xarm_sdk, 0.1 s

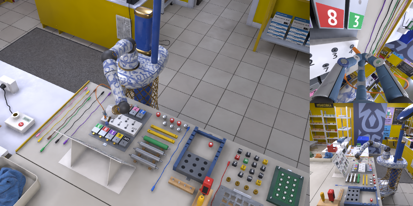R 527 108 928, -16 -66 -73, -26 -68 68, 0, tips 0 -5 148, 5 4 149, -6 4 149. Base. Camera 1536 928 2382, -62 -29 -72, -46 88 4
arm.set_servo_cartesian([526.9, 107.8, 927.9, 137.0, -3.7, -17.4])
arm.set_gripper_position(0)
arm.move_thumb(0.0, -5.1, 148.0)
arm.move_index(5.5, 4.0, 149.3)
arm.move_middle(-6.4, 3.8, 148.8)
base.move(0.0, 0.0, 0.0)

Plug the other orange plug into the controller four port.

arm.set_servo_cartesian([527.0, 107.9, 927.6, 137.0, -3.7, -17.4])
arm.set_gripper_position(66)
arm.move_thumb(0.0, 9.7, 140.1)
arm.move_index(-13.5, -7.9, 136.0)
arm.move_middle(12.1, -7.3, 136.7)
base.move(0.1, -0.1, 0.0)
